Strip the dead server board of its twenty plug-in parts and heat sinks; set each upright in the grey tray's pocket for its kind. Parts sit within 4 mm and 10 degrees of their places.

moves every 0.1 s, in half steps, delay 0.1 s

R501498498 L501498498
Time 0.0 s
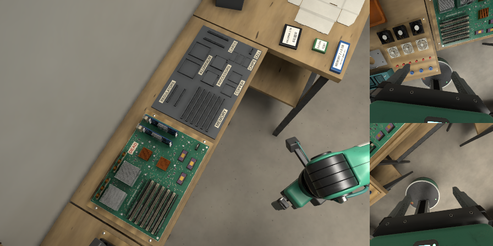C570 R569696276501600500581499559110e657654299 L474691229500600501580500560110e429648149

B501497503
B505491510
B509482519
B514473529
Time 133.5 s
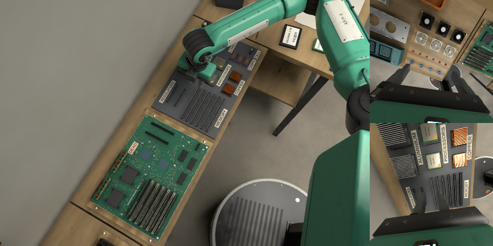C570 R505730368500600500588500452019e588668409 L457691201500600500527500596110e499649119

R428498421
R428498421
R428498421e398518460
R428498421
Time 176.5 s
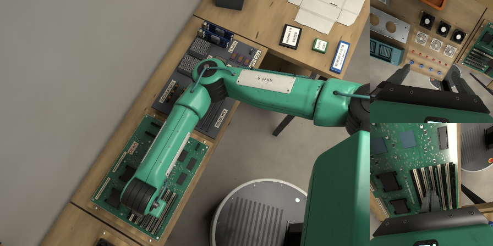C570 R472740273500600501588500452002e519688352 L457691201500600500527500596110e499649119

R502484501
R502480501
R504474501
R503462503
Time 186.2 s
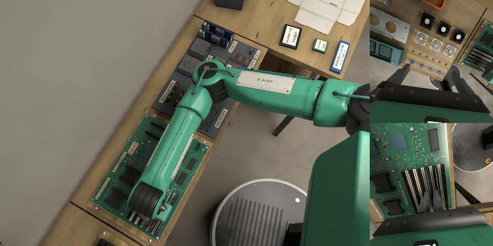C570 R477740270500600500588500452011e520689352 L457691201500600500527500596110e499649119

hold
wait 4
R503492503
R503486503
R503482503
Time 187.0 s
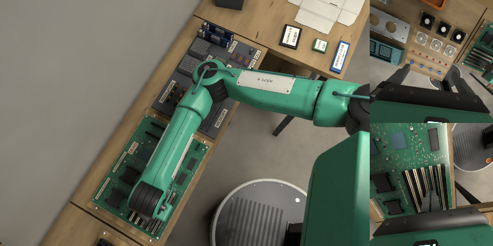C570 R476740270500600500588500452002e520690352 L457691201500600500527500596110e499649119

R503480503
R503476500
R502462501
R505460509
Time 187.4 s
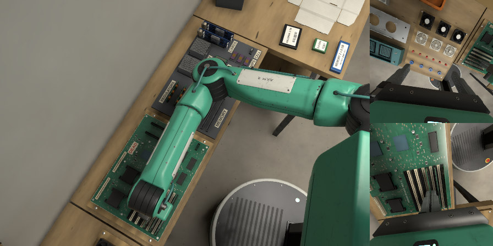C570 R477736270500600500588500452002e519688353 L457691201499600500527500596110e499649119

R514466524
R527478551
R540486577
R545494592
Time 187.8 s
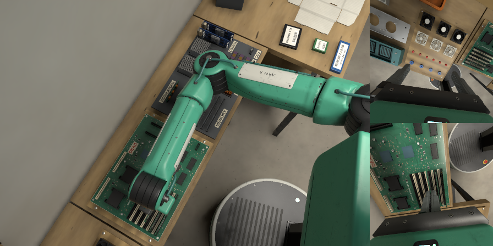C570 R479729276500600500588500452002e521685359 L457691200500600500527500596110e499649119

R548498595501500498500
R550498596
R549498598
R549500598
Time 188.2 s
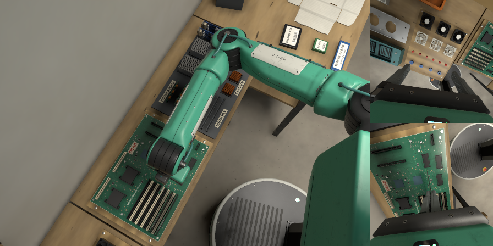C570 R491728299500600500588500452002e539682382 L457691201500600500527500596110e499649119

R548500595
R550498599
R549498598
R549500598
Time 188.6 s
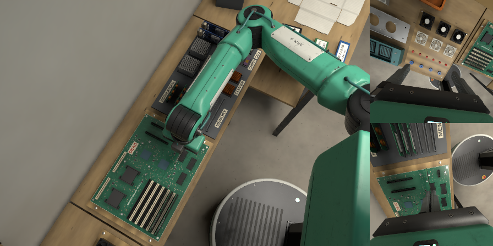C570 R501728321500600500588500452002e559679397 L457691201500600500527500596110e499649119

R547500597
R549500598
R547504594
R543514583
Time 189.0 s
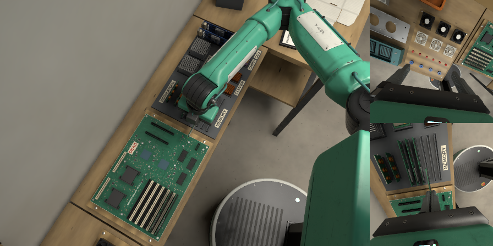C570 R510729340500600500588500452002e576674405 L457691201500600500527500596110e499649119

R535522568
R521526541
R510524519
R503514505
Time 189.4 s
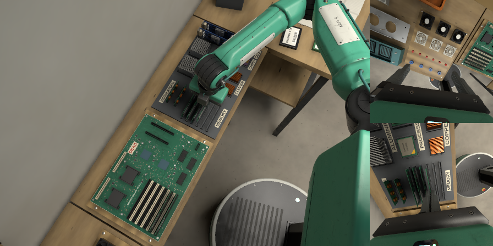C570 R518734355500600500588500452002e593670409 L457691201500600500527500596110e499649119

hold
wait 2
R503498500
hold
R501498498
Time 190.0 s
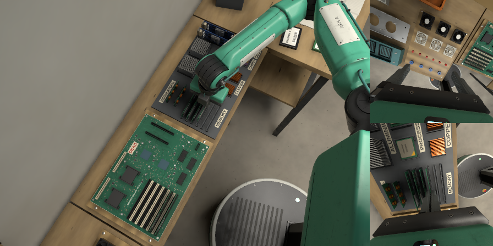C570 R518735355500600501588500452002e593670409 L457691201500600500527500596110e499649119

hold
R501498498
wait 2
R501508498503500500500
R501518498504500498500
R501522498505500497500
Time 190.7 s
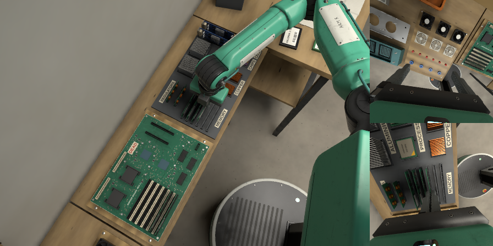C570 R518736355501600502588500452002e592671409 L457691201500600500527500596110e499649119

R503520500507500498500
R503516500
R501512498
R500506497500500500500
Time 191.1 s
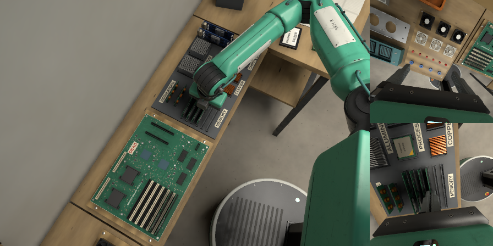C570 R518741355502600505588501452002e590673408 L457691201500600500527500596110e499649119

R500502497
R500504497
R501510498497500500500
R503512500495500503500
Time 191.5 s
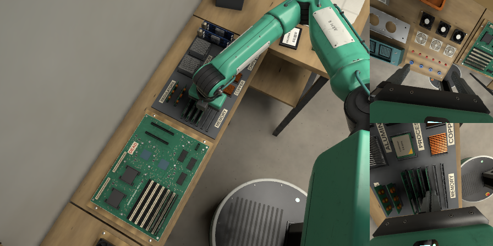C570 R518742354502600505588500452002e589674408 L457691201500600500527500596110e499649119

R503510500492500506500
R503504500495500503500
hold
hold
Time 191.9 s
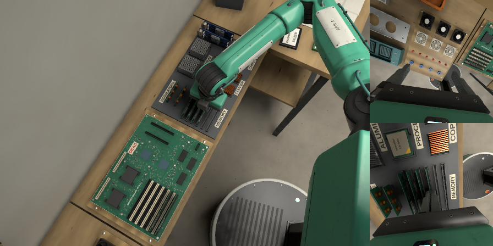C570 R518744354500600501588501452002e592674408 L457691201500600500527500596110e499649119

R502500501500500500510
R502500501500500500509
hold
hold
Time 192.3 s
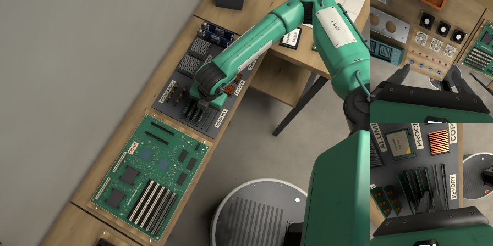C570 R518744355500600500588500452011e592674408 L457691201500600500527500596110e499649119

hold
R501498498
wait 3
R503482500
R503464497
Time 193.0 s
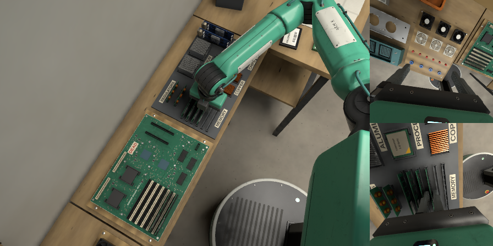C570 R518744354500600501588500452011e592673408 L457691201500600500527500596110e499649119

R496448483e483484502
R487444466
R475456440
R465474417
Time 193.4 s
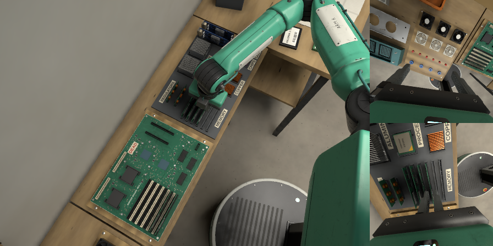C570 R516733349500600501588501452011e585672407 L457691201499600500527500596110e499649119

R462488406
R463496404
R464498402
R463498404
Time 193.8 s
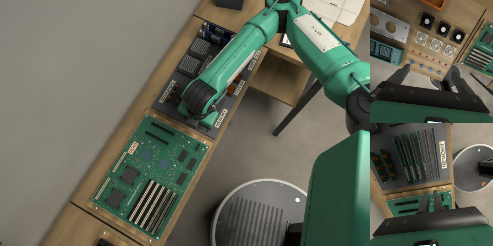C570 R507731329500600501588500452011e563680399 L457691201500600500527500596110e499649119

R462498406
R462498406
R463498407e416512432
R463498407
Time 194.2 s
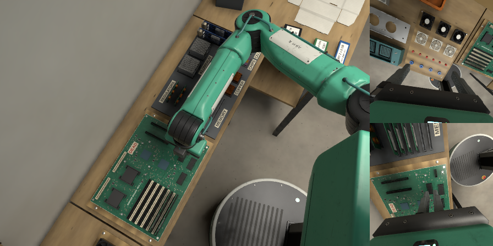C570 R499731310500600501588500452011e548684388 L457691201500600500527500596110e499649119

R463498407
R462498406
R463500407
R465500408
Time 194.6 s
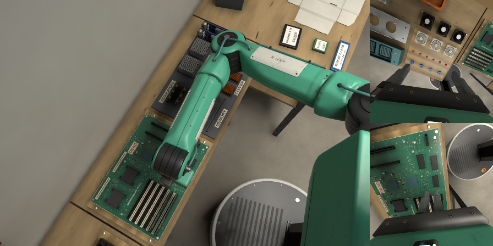C570 R489731287500600501588500452011e527686367 L457691201500600500527500596110e499649119

R469504419
R473508433
R483510455
R492510478
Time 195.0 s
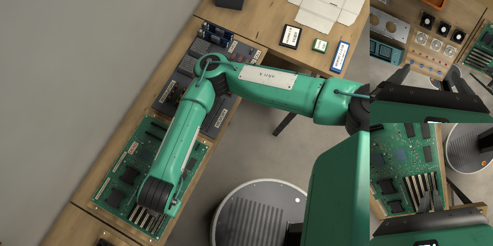C570 R482732271500600501588500452011e520687355 L457691200500600500527500596110e499649119

R498508493
R501502498
hold
hold
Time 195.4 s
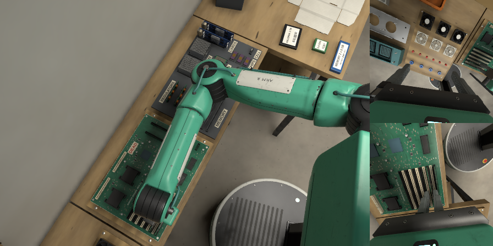C570 R481734268500600501588500452011e519688351 L457691201500600500527500596110e499649119

hold
hold
R502498504
hold
R503498503
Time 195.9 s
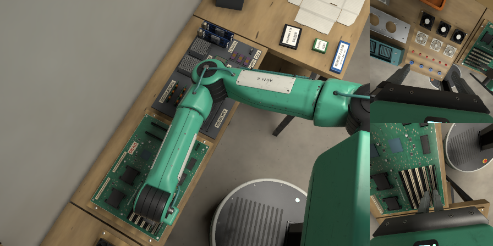C570 R481734268500600501588500452011e519688352 L457691201500600500527500596110e499649119

hold
hold
R502514501
R502528501
R502526501
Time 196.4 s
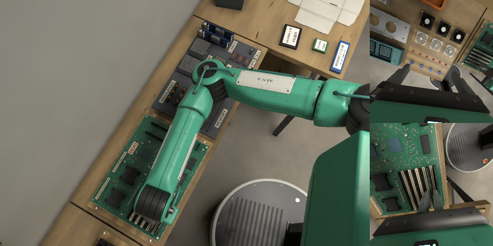C570 R481737268500600501588500452011e520689352 L457691201500600500527500596110e499649119

R502518501
R502508501
hold
hold
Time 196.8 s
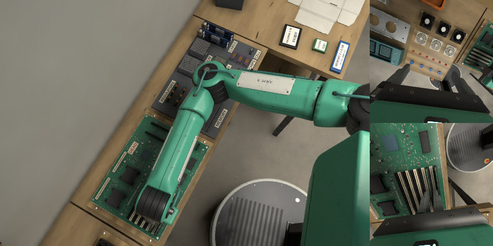C570 R481740268500600501588500452011e520690352 L457691201500600500527500596110e499649119

R503498500500500500489
hold
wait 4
R502492501
R502486501
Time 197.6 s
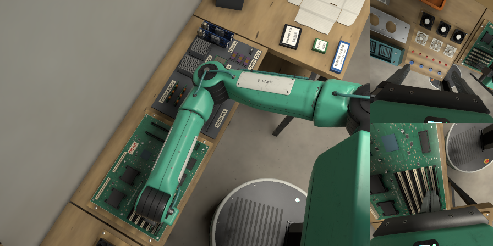C570 R481740268500600501588500452002e520690351 L457691201500600500527500596110e499649119

R502484501
R503482503
R503476503
R503464503
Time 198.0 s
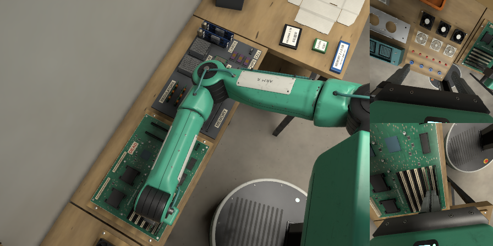C570 R481737268500600501588500452002e520689352 L457691201500600500527500596110e499649119

R508460509
R514466524
R526478550
R538486576
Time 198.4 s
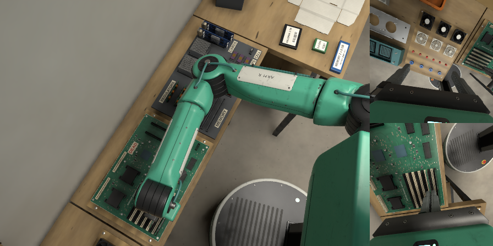C570 R483729272500600501588501452002e520686354 L457691200500600500527500596110e499649119

R545492592
R549498598
R550500596
R550500596
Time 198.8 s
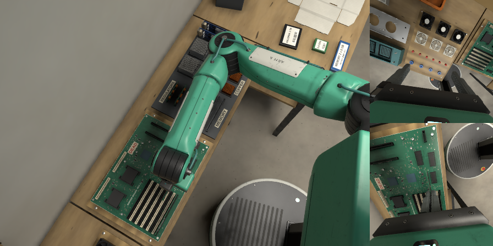C570 R493728292500600500588501452002e531685372 L457691201500600500527500596110e499649119

R548498595
R549498598
R550500599
R550500599
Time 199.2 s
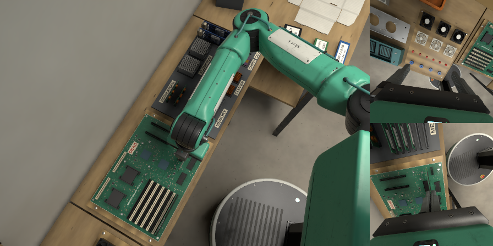C570 R504728316500600501588500452002e554681393 L457691201500600500527500596110e499649119

R547498597
R546498595
R547502597
R548504595
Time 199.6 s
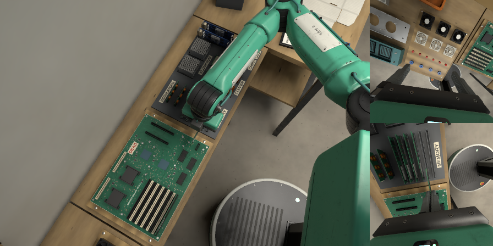C570 R513728334500600501588500452002e571676403 L457691201500600500527500596110e499649119

R545514584
R535524568
R521526544
R509522518
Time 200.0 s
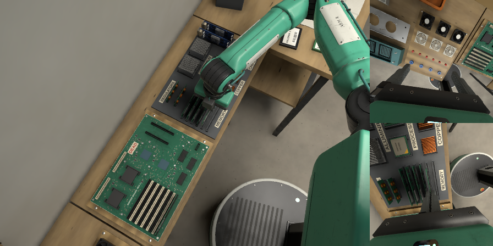C570 R522733352500600500588500452002e594669409 L457691201499600500527500596110e499649119

R503512505
R503504500
hold
hold
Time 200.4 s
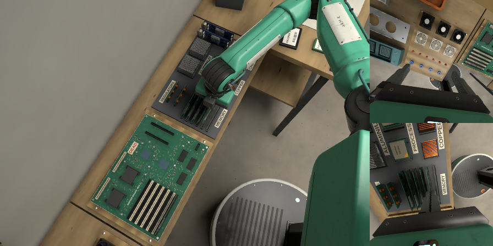C570 R522735353500600501588500452002e595670409 L457691201500600500527500596110e499649119

hold
hold
R500498497
hold
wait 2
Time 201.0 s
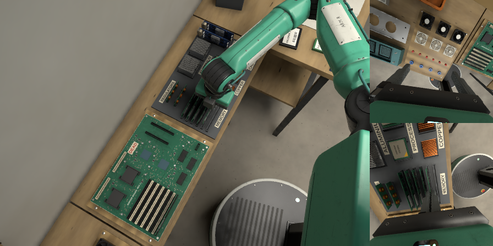C570 R522735352500600501588500452002e595670409 L457691201500600500527500596110e499649119

R503508500503500500500
R503516500504500498500
R501520498505500497500
R500520500505500497500
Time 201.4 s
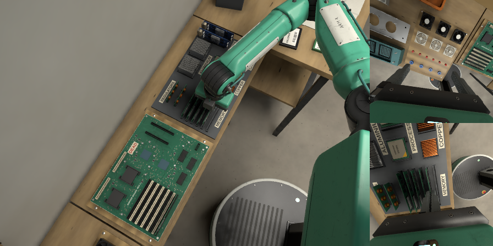C570 R522738352502600503588500452002e593672409 L457691201500600500527500596110e499649119

R500516500504500498500
R503512500
R503506497
R501504496
